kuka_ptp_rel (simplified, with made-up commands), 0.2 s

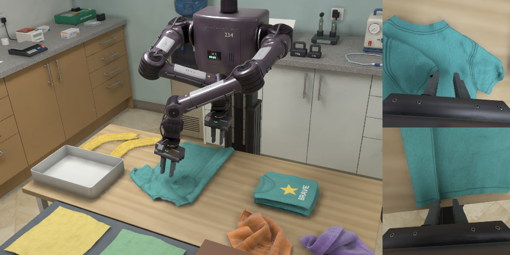R joints 81 -2 -118 116 -72 -19 28, 214 4 52, 0 -5 -100, -1 -100 5, 26. L joints 80 -1 -109 66 -59 -6 -24, 515 -82 52, 14 -14 -98, -3 -99 14, 30. Torso joints 811. Base. Camera 1670 667 985, -77 -42 -47, -45 89 -5

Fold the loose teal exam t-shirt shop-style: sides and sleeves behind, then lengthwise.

R: PTP_REL {A1 1.61, A2 7.98, A3 -1.50, A4 7.20, A5 3.00, A6 -3.60, A7 -2.46}
R: GRIP(34.2)
L: PTP_REL {A1 1.61, A2 4.80, A3 0.80, A4 6.13, A5 -1.83, A6 -0.25, A7 0.91}
